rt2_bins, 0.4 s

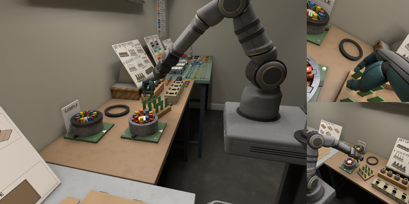R 531 -71 951, 7 14 -99, 92 -38 1, 12, tips 13 22 105, 13 57 105, 6 36 59. Base. Camera 222 745 1274, 30 -87 -38, -95 -31 -5

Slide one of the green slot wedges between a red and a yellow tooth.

0 114 52 123 147 118 120 216 128 128 128 128 128 128 128 128 130 128 128 128
